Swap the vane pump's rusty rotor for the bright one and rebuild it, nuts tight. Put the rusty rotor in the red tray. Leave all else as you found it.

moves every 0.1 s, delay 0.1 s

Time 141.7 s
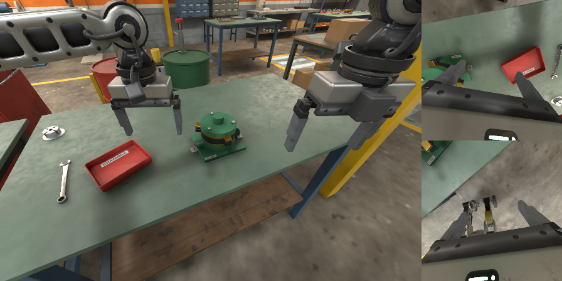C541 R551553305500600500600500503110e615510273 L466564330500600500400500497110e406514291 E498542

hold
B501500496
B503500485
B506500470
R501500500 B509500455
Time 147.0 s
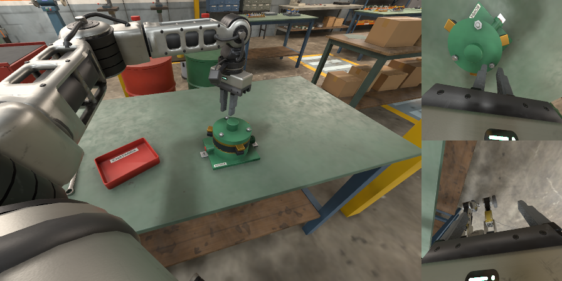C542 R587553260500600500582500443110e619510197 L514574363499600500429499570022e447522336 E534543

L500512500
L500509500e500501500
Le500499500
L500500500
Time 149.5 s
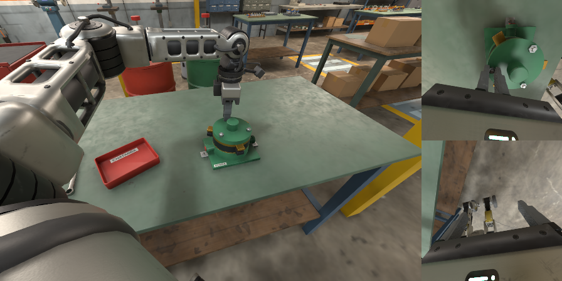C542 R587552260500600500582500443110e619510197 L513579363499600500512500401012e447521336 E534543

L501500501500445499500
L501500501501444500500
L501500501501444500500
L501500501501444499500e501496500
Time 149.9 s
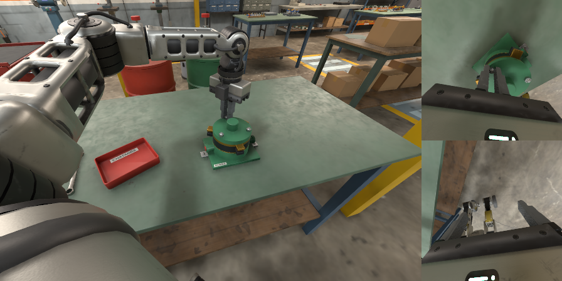C542 R587552260500600500582500443110e619510197 L513579363499600500582501443012e447520336 E534543

L501500501501444499500
L501500501500444500500
L501500501500444500500
L501500501501444499500
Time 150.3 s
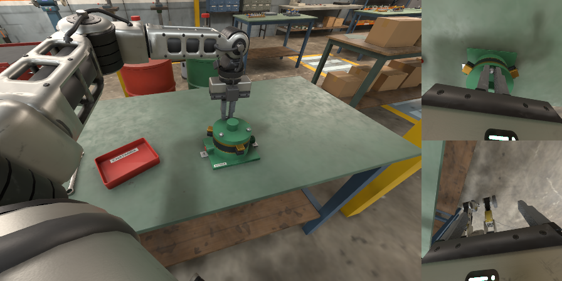C542 R587553260500600500582500443110e619510197 L514579363499600500597501524012e447519336 E534543

L501500501501445499500e500494499
L501500501501445500500
L500500501500444500500
L500500501500448499500
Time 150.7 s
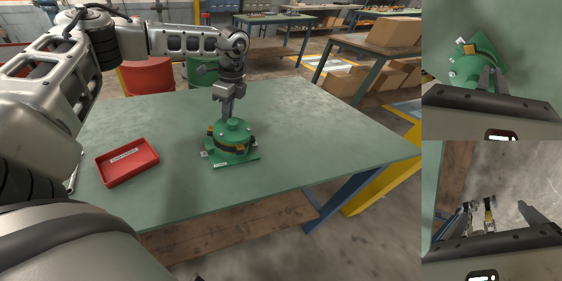C542 R587552260500600500582500443110e619510197 L514579363499600500546500589012e448517335 E534543

L500500501500468499500
L500500500500488500500
hold
hold
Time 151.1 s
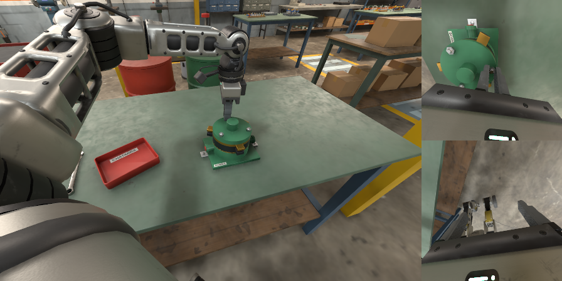C542 R587552260500600500582500443110e619510197 L514579363500600500497500600012e447517335 E534543

L500500500500501500510
L500500500500501500508
hold
hold
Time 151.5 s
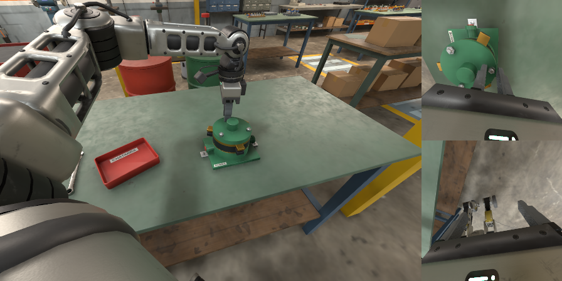C542 R587552260500600500582500443110e619510197 L514579363500600500498500600020e447517335 E534543

L500500500500504500500
L500500500500524500500
L500500500500545500500
L500500500500555500500
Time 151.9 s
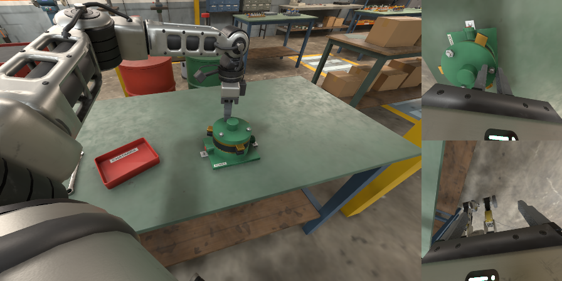C542 R587552260500600500582500443110e619510197 L514579363500600500513500599020e447517335 E534543

L500500500500557500500e500500500
L500500500500558500500
L500500500500558500500
L500501500500557501500
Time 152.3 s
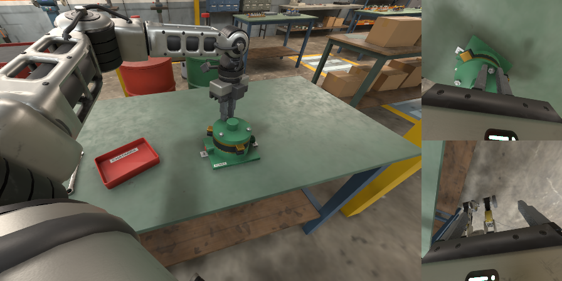C542 R587552260500600500582500443110e619510197 L514579363500600500584500555020e447518335 E534543

L500500501500557500500
L500500500500557500500
L500500500500557500500e499501500
L500500500500557500500
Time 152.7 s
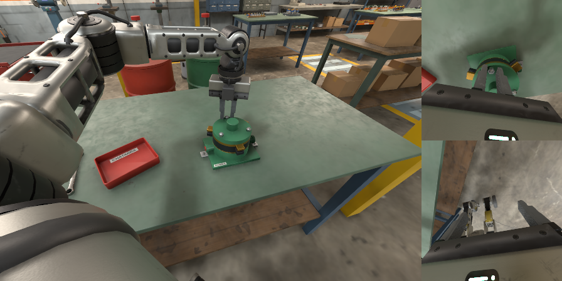C542 R587552260500600500582500443110e619510197 L514579363500600500596500471020e447520336 E534543

L500500500500557500500
L500500500500558500500
L500500500500558500500
L500500500500557500500e500499500
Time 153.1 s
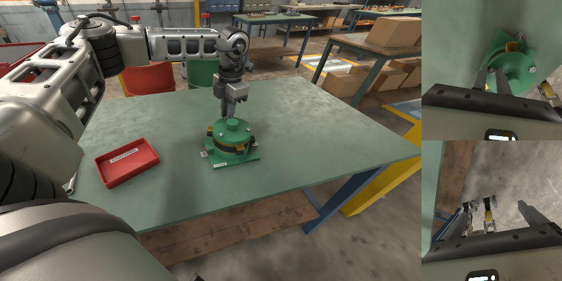C542 R587553260500600500582500443110e619510197 L514579363500600500539500408020e447521336 E534543

L500500500500557500500
L500500500500557500500
L500501500500557501500
L500500500500557501500
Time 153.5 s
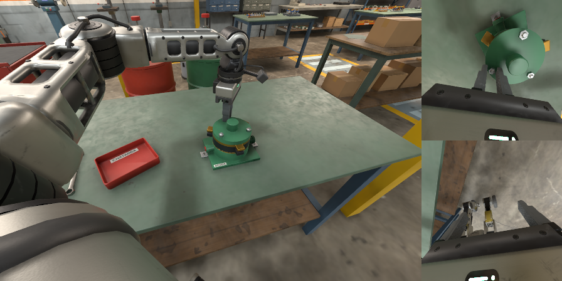C542 R587553260500600500582500443110e619510197 L514579363500600500455500411020e447522336 E534543

L500499500500557500500
L500500500499558500500e501498500
L500500500500558501500
L500500500500557500500
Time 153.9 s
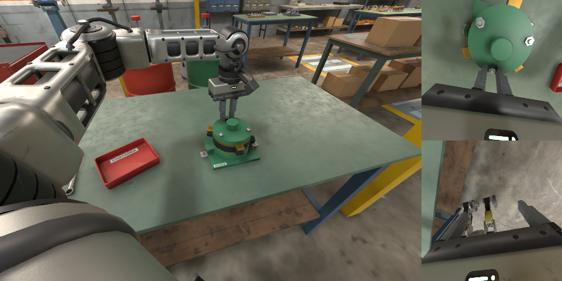C542 R587553260500600500582500443110e619510197 L514579363500600500403500477020e447522336 E534543

L500500500500553500500
L500500500500533500500
hold
L500500500500502501500
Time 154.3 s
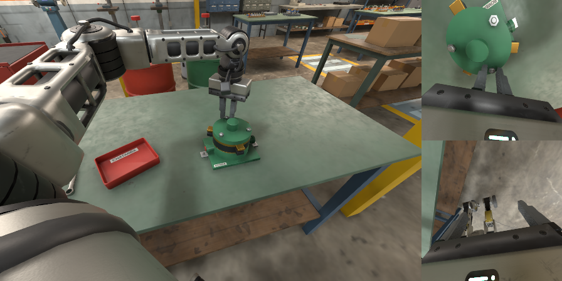C542 R587553260500600500582500443110e619510197 L514579363500600500411500547020e447523336 E534543

hold
hold
L500500500500499500480
hold
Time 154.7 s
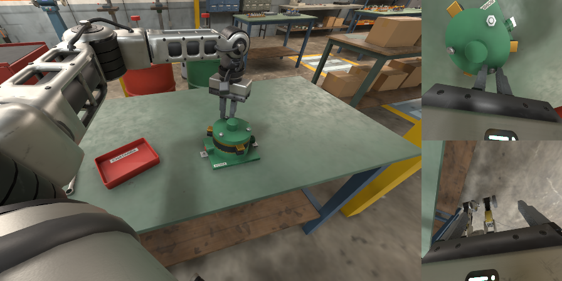C542 R587553260500600500582500443110e619510197 L514579363499600500412499548020e447523336 E534543

hold
hold
L500500500500496499500
L500500500500476499500
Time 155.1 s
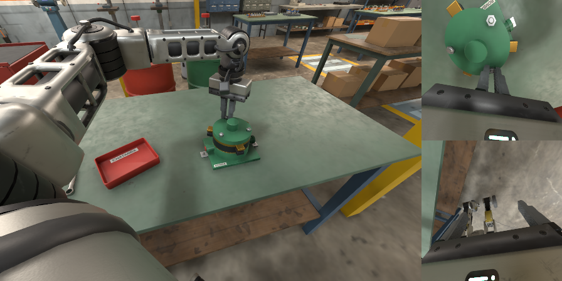C542 R587553260500600500582500443110e619510197 L514579363499600501412499548012e447523336 E534543

L500500500500454500500
L501500500500445500500
L501500500500443499500e501496500
L501500500500443499500
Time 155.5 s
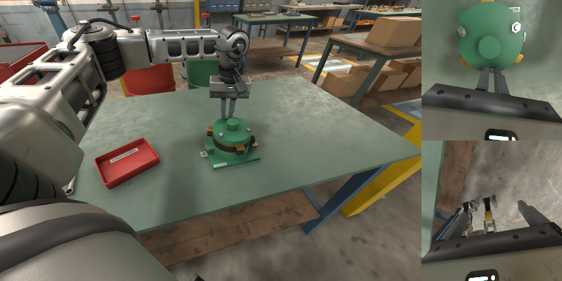C542 R587553260500600500582500443110e619510197 L514579363499600500400499492012e447523336 E534543

L501500500500443499500
L501500500501442500500
L501500500501442500500
L501500500501443499500
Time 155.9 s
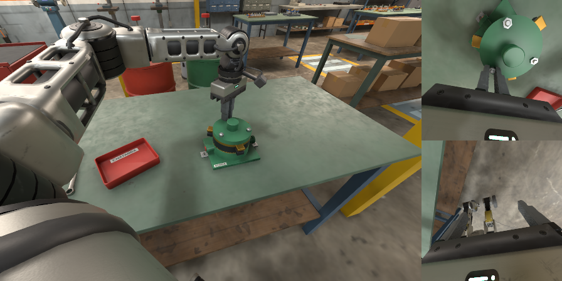C542 R587553260500600500582500443110e619510197 L513579363499600500442500418012e447522336 E534543

L502500500501443499500e499495499
L502500500500443499500
L502500500500443499500
L502500501501442499500
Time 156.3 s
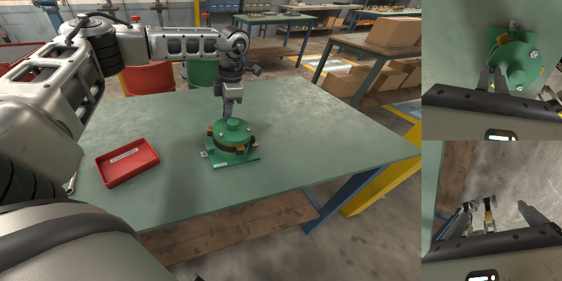C542 R587553260500600500582500443110e619510197 L513579363499600500525500403012e447521336 E534543

L502500501501442499500
L501500501501443499500
L501500501501443499500e501496500
L501500501501443500500
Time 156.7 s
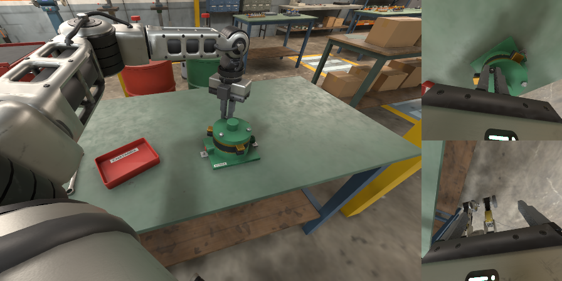C542 R587553260500600500582500443110e619510197 L513579363499600500590501457012e447520336 E534543

L501500501500443500500
L501500501500442499500
L501500501501442499500e499495499
L501500501501443500500
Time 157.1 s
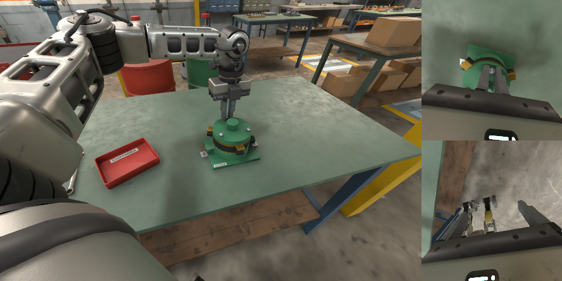C542 R587553260500600500582500443110e619510197 L514579363499600500591501542012e447519336 E534543

L500500501500443500500
L500500501500442500500
L500500501501446500500
L500500501501467500500
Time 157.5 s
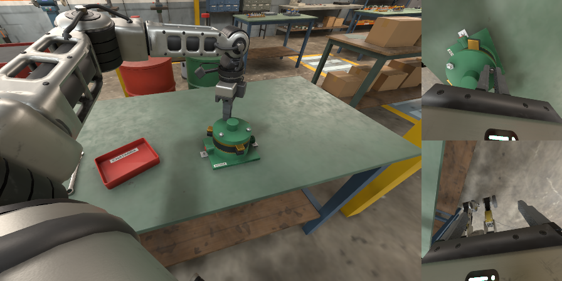C542 R587553260500600500582500443110e619510197 L514579363499600500526500597012e447518335 E534543

L500500500500489500500
hold
hold
L500500500500500500510
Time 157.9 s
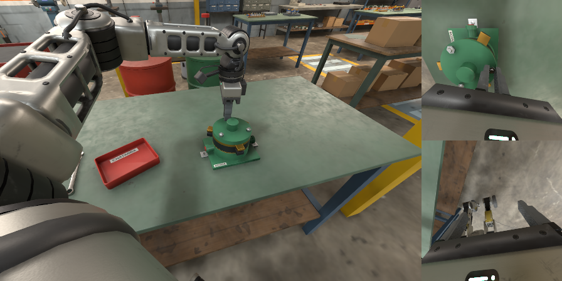C542 R587553260500600500582500443110e619510197 L514579363499600500497500600012e448517335 E534543

L500500500500500500508
hold
hold
L500500500500513500500
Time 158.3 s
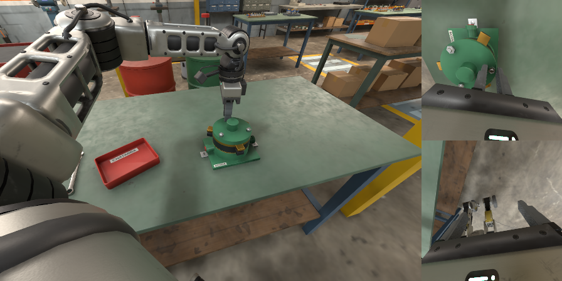C542 R587553260500600500582500443110e619510197 L514579363499600500497500600020e448517335 E534543

L500500500500536500500e500499500
L500500500500552500500
L500500500500557500500
L500501500500557500500
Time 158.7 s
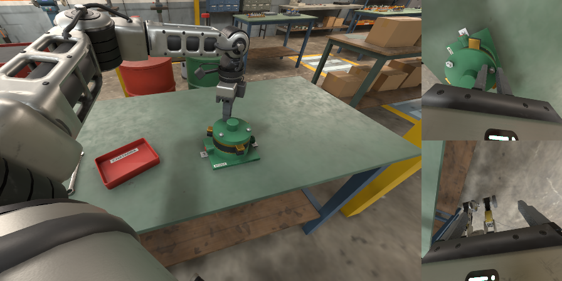C542 R587553260500600500582500443110e619510197 L514579363500600500542500591020e447518335 E534543

L500501500500557501500
L500500500500557501500
L500500500500557500500e500500500
L500500500500557500500
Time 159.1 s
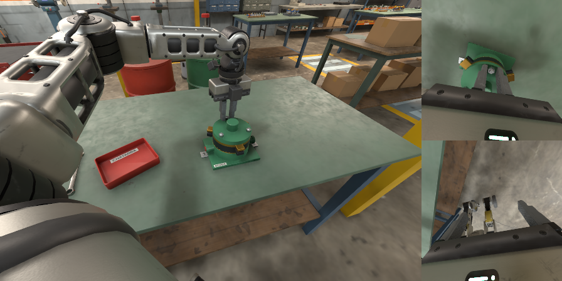C542 R587553260500600500582500443110e619510197 L514579363499600500596501526020e447520336 E534543

L500499500500558500500
L500500500499558500500
L500501500500557501500
L500500500500557501500
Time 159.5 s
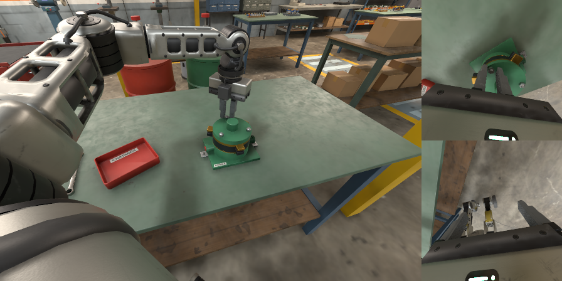C542 R587552260500600500582500443110e619510197 L514579363500600500582500443020e447520336 E534543

L500499500500557500500e500499500
L500500501500557500500
L500500500500557500500
L500500500499557500500
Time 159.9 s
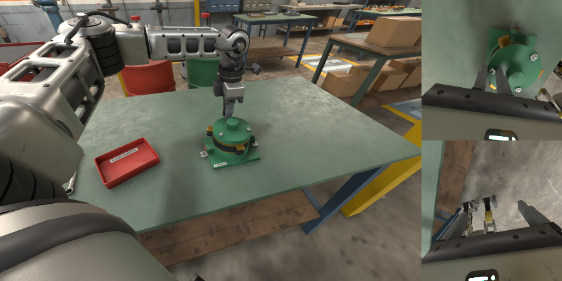C542 R587552260500600500582500443110e619510197 L514579363500600501509501400020e447520336 E534543

L500500500499558501500
L500500500500558500500
L500500500500557500500e500498500
L499500500500557500500
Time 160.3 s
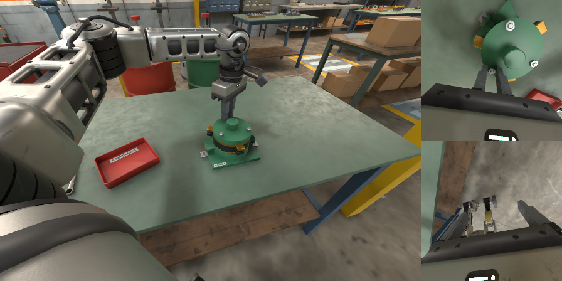C542 R587552260500600500582500443110e619509197 L514579363500600500429500429020e447522336 E534543

L500500500500557500500
L500501500500557501500
L500500500500557501500
L500500500500545500500
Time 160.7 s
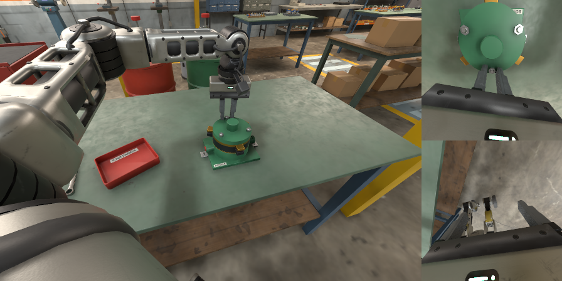C542 R587553260500600500582500443110e619510197 L514579363500600500400500508020e447523336 E534543

L500500500500521500500
L500500500500505500500
hold
hold
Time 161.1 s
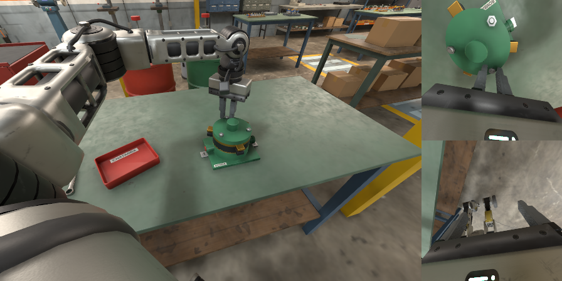C542 R587553260500600500582500443110e619510197 L514579363500600500412499547020e447523336 E534543

L500500500500500500480
hold
hold
hold
L501500500500487500500
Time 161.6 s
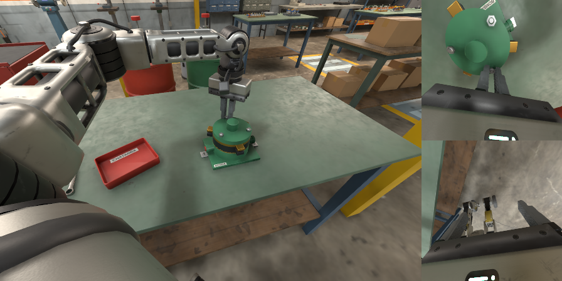C542 R587553260500600500582500443110e619510197 L514579363500600500412499547012e447523336 E534543

L501500500500464500500
L501500500500448500500e499496499
L501500500500443499500
L501500500500443499500
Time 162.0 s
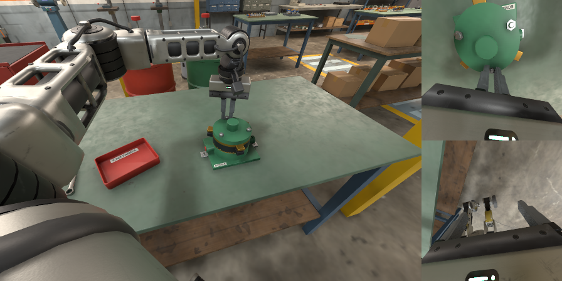C542 R587553260500600500582500443110e619510197 L514579363499600500400499502012e447523336 E534543

L501500500500443500500
L501500500500443500500
L501500500501443499500e501496500
L501500500501442499500
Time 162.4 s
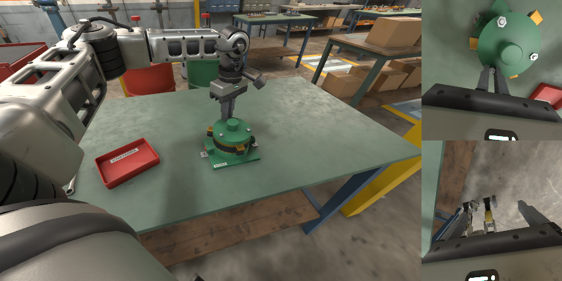C542 R587553260500600500582500443110e619510197 L513579363499600500434499425012e447522336 E534543

L501500500501442499500
L501500500500443499500
L501500500500443499500
L501500501501443500500e502496500
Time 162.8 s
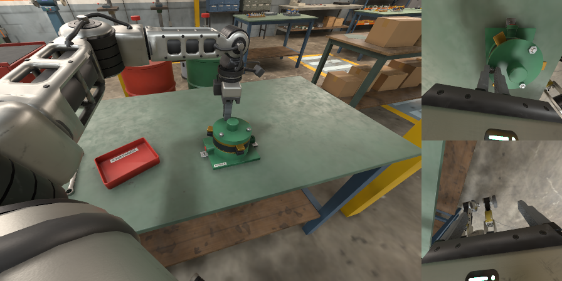C542 R587552260500600500582500443110e619510197 L513579363499600500515500401012e447521336 E534543

L501500501501443500500
L501500501501443499500
L501500501501443499500
L501500501500442499500
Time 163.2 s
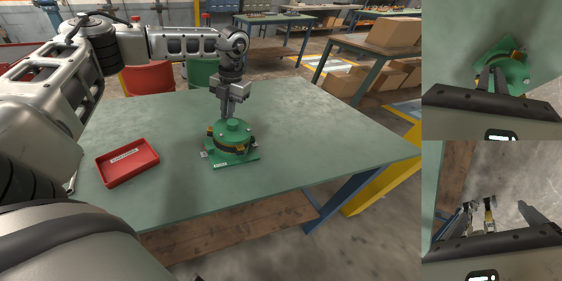C542 R587553260500600500582500443110e619510197 L513579363499600500585501448012e447520336 E534543

L501500501500442499500e500494499
L501500501501443500500
L501500501501443500500
L501500501501443500500
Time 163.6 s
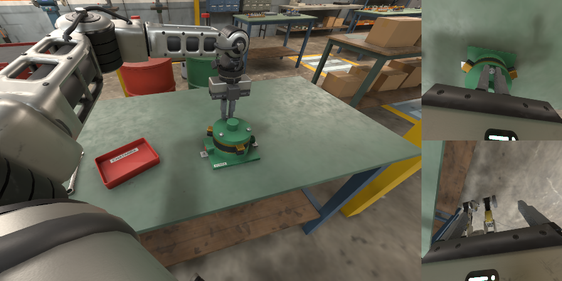C542 R587553260500600500582500443110e619510197 L514579363499600500595501532012e447518336 E534543

L501500501500443499500
L501500501500443499500
L500500501501442500500
L500500501501455500500
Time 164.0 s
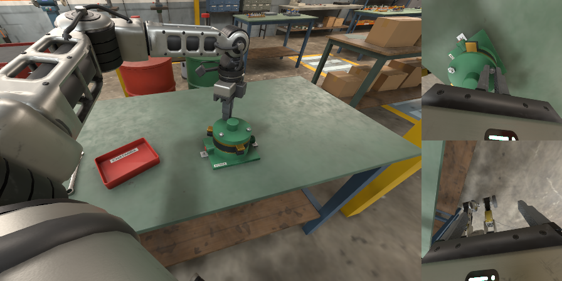C542 R587553260500600500582500443110e619510197 L514579363500600500537500593012e448518335 E534543

L500500501500479500500
hold
hold
L500500500501500500510
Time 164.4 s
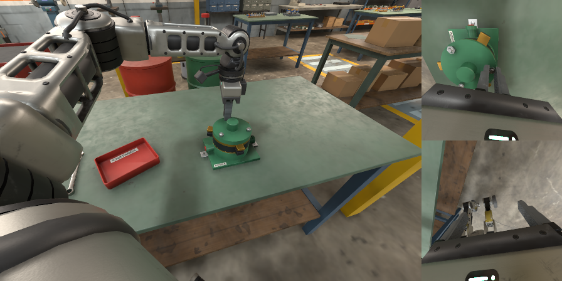C542 R587553260500600500582500443110e619510197 L514579363499600500497500600012e448518335 E534543

L500500500501500500508
hold
hold
L500500500500504500500e501498500
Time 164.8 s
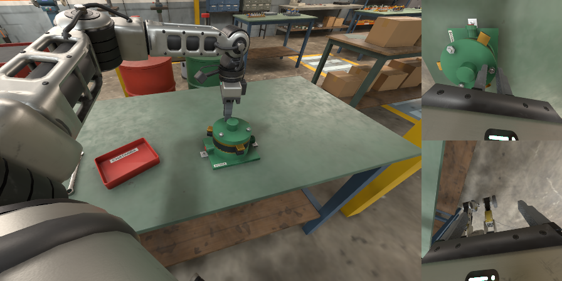C542 R587553260500600500582500443110e619510197 L514579363499600501497499600020e447517335 E534543

L500500500499525500500e501499500
L501500500499546500500
L500500500500555500500
L500500500500557500500
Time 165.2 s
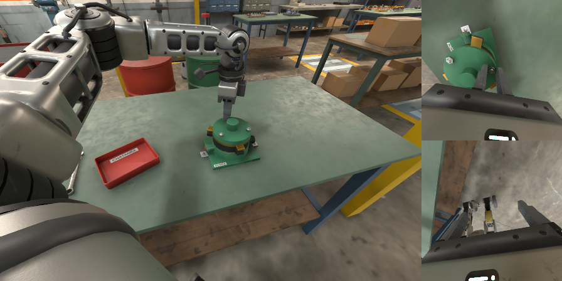C542 R587553260500600500582500443110e619510197 L514579363499600500532500595020e448517335 E534543

L500500500500557500500
L500500500500557500500e500499500
L500500500500558500500
L500500500500558500500
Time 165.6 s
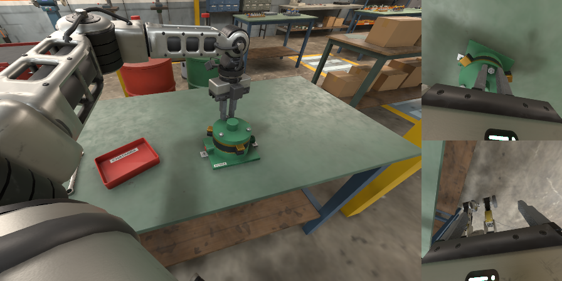C542 R587553260500600500582500443110e619510197 L514579363500600500593500537020e447519335 E534543

L500501500500557501500
L500500500500557501500
L500500500500557500500
L499500500500557500500
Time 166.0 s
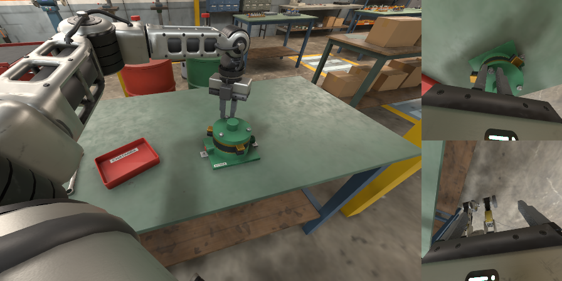C542 R587553260500600500582500443110e619510197 L514579363499600500588501452020e447520336 E534543

L500500500500557500500
L500500500500557500500e500499500
L500500500500558501500
L500500500500558501500
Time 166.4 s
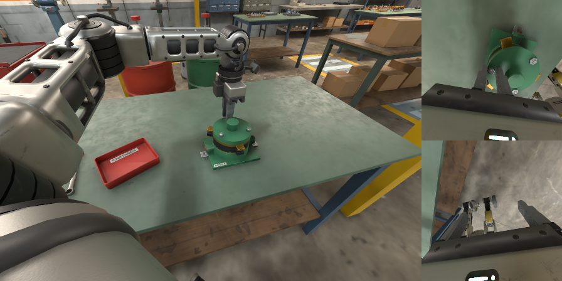C542 R587553260500600500582500443110e619510197 L514579363500600501520501402020e447521336 E534543

L500500500499557500500
L500500501499557500500
L500500500500557500500
L500500500500557500500e500499500
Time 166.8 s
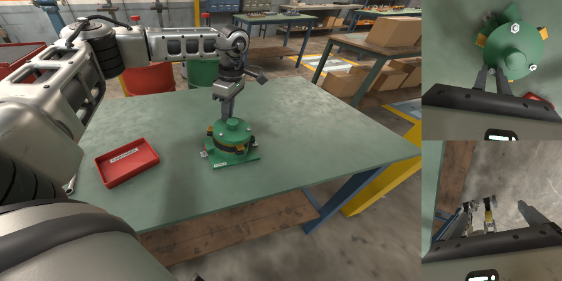C542 R587552260500600500582500443110e619510197 L514579363500600500437500422020e447522336 E534543

L500500500500557501500
L500500500500557501500
L500500500500558500500
L500500500500554500500
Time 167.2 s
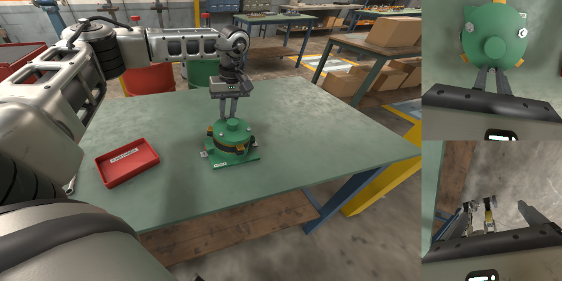C542 R587553260500600500582500443110e619510197 L514579363499600500400499498020e447522336 E534543

L500500500500533500500
L500500500500511500500
L500500500
hold
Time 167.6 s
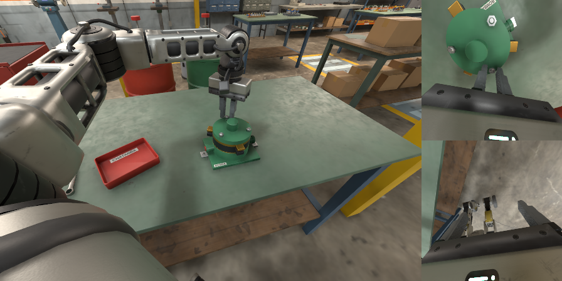C542 R587553260500600500582500443110e619510197 L514579363500600501412500547020e447523336 E534543

L500500500500500500480
hold
hold
hold
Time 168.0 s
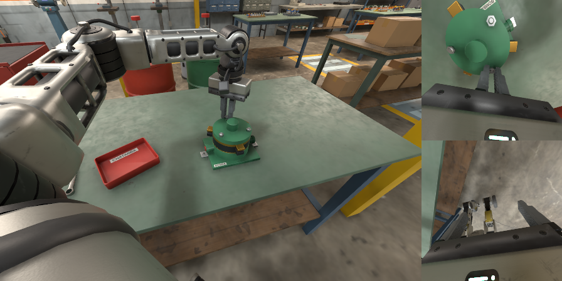C542 R587553260500600500582500443110e619510197 L514579363500600501412500547012e447523336 E534543

L501500500500496500500
L501500500500476500500
L501500500500454500500e502496500
L501500500500445500500
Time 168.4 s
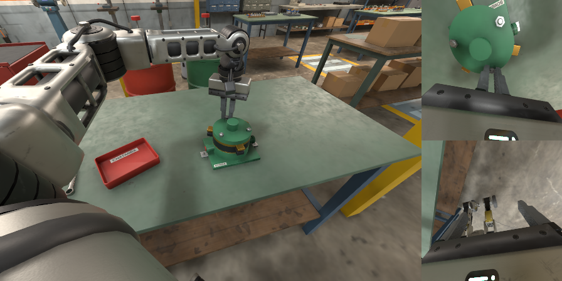C542 R587553260500600500582500443110e619510197 L514579363499600501403499524012e447523336 E534543

L501500500500443499500
L501500500500443499500
L501500500500443499500
L501500500501442499500e501496500
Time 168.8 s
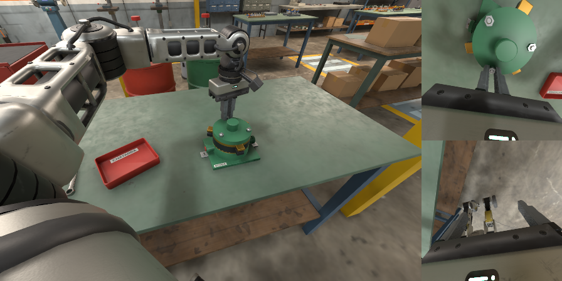C542 R587553260500600500582500443110e619510197 L513579363499600500419499442012e447522336 E534543

L501500500501442499500
L501500500501443499500
L501500500500443499500
L501500500500443499500
